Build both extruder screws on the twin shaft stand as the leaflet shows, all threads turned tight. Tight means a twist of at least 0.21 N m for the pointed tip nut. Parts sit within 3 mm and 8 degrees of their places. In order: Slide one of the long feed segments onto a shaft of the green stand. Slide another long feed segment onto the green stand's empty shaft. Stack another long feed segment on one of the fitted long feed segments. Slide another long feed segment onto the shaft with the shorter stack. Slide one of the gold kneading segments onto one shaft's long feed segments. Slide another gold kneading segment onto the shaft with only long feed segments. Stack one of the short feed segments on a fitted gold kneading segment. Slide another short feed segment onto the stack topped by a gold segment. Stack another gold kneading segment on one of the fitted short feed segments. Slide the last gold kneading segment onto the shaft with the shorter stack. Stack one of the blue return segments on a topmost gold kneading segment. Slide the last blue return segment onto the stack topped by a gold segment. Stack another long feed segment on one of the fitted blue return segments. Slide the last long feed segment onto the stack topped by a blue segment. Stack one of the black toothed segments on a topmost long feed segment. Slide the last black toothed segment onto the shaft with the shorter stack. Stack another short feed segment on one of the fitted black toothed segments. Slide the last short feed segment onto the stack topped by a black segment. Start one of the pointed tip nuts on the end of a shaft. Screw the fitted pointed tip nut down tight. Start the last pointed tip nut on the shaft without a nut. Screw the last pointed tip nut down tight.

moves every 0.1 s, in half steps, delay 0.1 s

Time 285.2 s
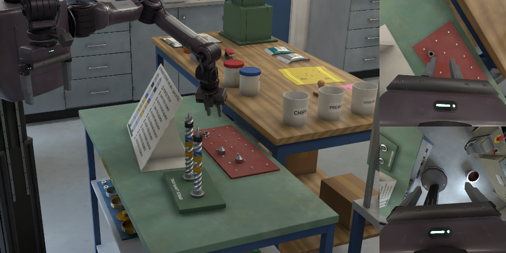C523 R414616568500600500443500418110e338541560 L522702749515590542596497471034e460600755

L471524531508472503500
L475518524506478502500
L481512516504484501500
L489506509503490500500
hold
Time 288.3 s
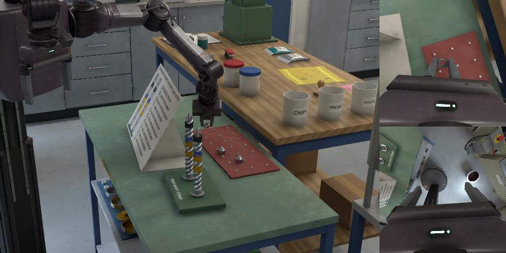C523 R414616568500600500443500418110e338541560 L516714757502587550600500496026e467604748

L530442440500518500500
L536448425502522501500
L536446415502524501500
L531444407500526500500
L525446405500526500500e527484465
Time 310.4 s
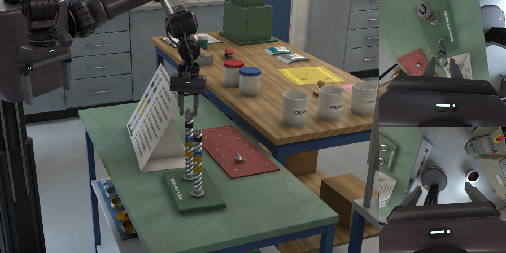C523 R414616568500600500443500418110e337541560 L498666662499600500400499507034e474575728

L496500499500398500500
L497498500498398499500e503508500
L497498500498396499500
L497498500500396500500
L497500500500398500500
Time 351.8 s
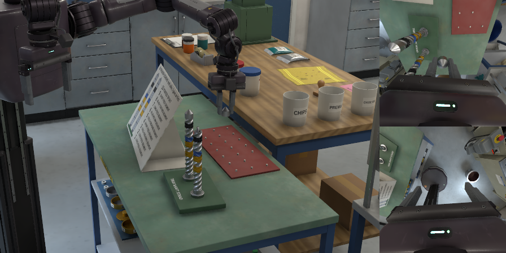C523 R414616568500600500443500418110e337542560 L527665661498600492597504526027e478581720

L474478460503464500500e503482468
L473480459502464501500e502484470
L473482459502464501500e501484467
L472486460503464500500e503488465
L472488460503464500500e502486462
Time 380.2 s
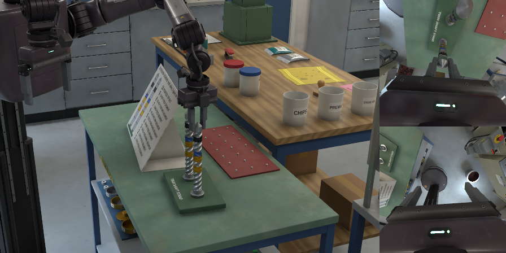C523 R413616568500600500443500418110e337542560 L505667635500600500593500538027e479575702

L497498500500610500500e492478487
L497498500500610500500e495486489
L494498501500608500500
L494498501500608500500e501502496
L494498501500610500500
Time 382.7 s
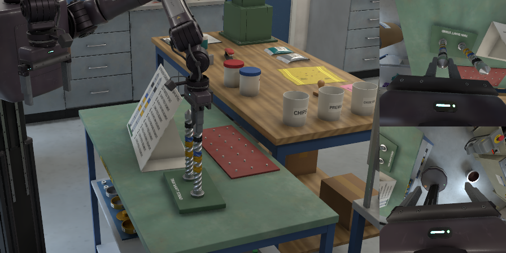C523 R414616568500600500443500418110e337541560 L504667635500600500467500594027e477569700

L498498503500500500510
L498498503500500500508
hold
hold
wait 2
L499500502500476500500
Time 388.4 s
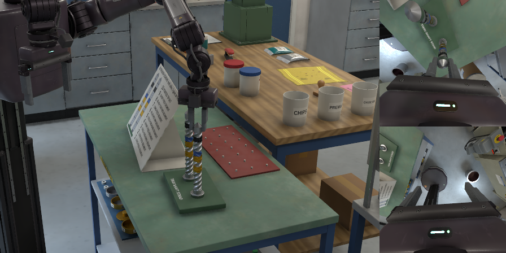C523 R414616568500600500443500418110e337542560 L505668635500600500592500462027e478572701

L494498501500604500500
L494498501500606500500e502506497
L494498501500606500500
L493498503500604500500e502502494
L493498503500604500500
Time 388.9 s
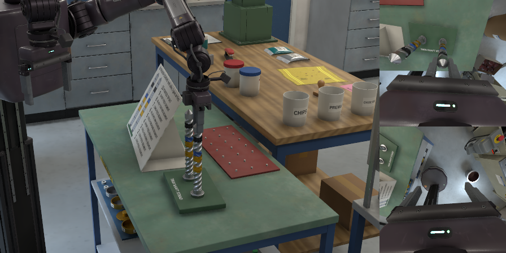C523 R414616568500600500443500418110e337542560 L505668635500600500518500402026e478571701

L495498504500606500500e502504494
L496498502500606500500
L496498502500604500500e502506494
L496498502500590500500
L496498502500562500500
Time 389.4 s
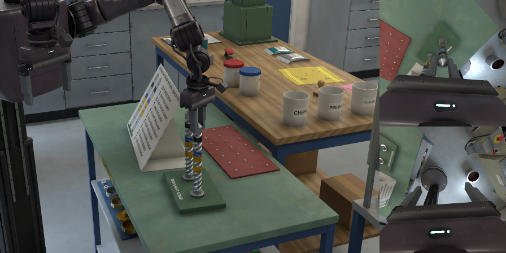C523 R413616568500600500443500418110e337541560 L505668635500600500429500429026e478571701

L496498502500544500500
L496498502500538500500e502506494
L496498502500536500500e505514496
L496498502500536500500
L496498502500536500500
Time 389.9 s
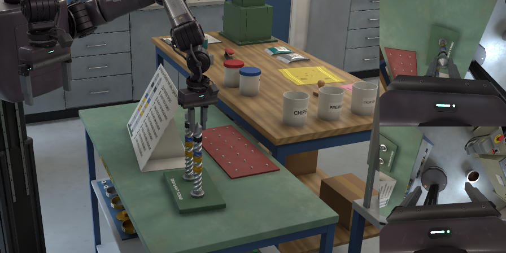C523 R414616568500600500443500418110e337542560 L505668635500600500408500462026e478572701

L496498502500538500500
L496498502500538500500
L496498502500536500500e501504491
L497498500500492500500e502504494
hold
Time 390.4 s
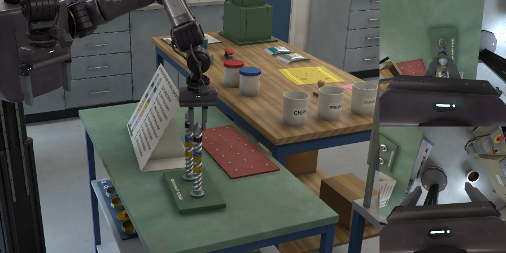C523 R414616568500600500443500418110e337542560 L505668635500600500401500490026e478571701

hold
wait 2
L497498500500502500500
L497498500500508500500
L497498500500512500500
L497498500500514500500
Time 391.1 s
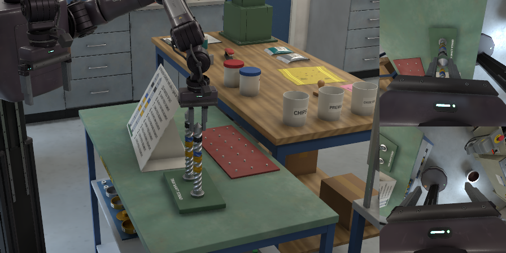C523 R414616568500600500443500418110e337541560 L505668635500600500401500483026e478571700

L497498500500512500500e502508497
L497498500500510500500
hold
L497498500500506500500
L497498500500508500500
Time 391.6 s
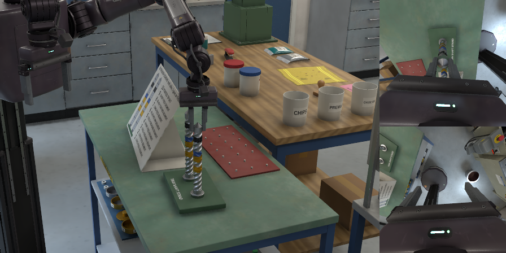C523 R414616568500600500443500418110e337541560 L505668635500600500400500490026e478572701

Le503508500
L497498500500506500500
hold
hold
L497498500500504500534
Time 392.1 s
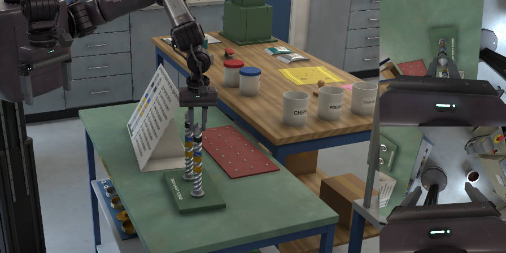C523 R414616568500600500443500418110e337541560 L505668635500600500400500493026e478572701

hold
hold
hold
L498498503
hold
hold
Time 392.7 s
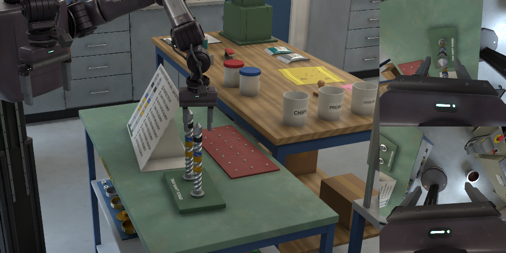C523 R413616568500600500443500418110e337541560 L505668635500600500400500495060e478572701

hold
L499488502
L499468502
L493450500
L481440496
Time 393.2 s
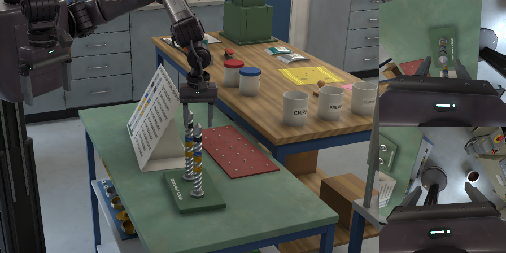C523 R414616568500600500443500418110e337541560 L505663635500600500400500495060e478571701

L464444489
L445458481
L432472474
L426478472e490478483
L428482474e485472480
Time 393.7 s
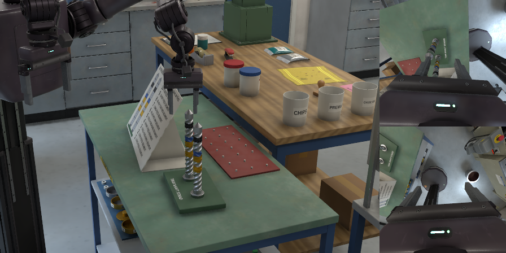C523 R413616568500600500443500418110e337541560 L492652630500600500400500495060e475565701

L433482477e488480479
L442484481e493490483
L459488486e498494486
L476494493
hold
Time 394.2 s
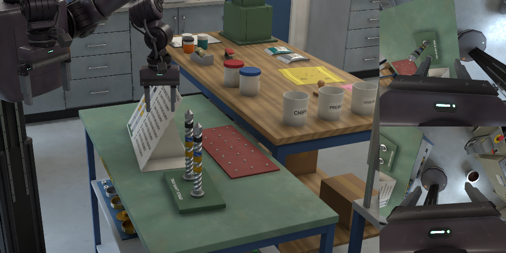C523 R413616568500600500443500418110e337541560 L477648624500600500400500495060e472560697

hold
hold
L498498503
hold
hold
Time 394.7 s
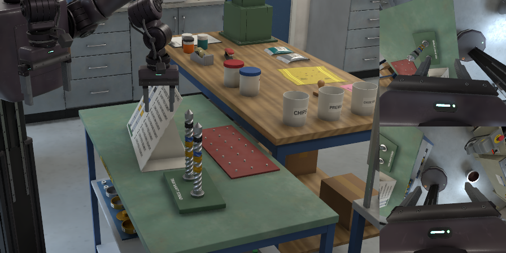C523 R413616568500600500443500418110e338541560 L477648624500600500400500495060e472560697

hold
hold
hold
hold
hold
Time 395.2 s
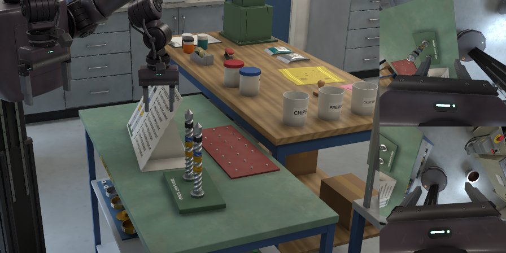C523 R413616568500600500443500418110e337541560 L477648624500600500400500495060e472560697

hold
hold
hold
hold
hold
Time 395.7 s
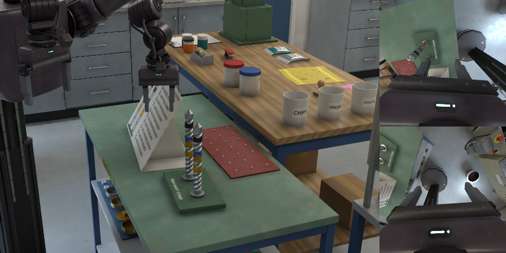C523 R413616568500600500443500418110e337541560 L477648624500600500400500495060e472560697

done
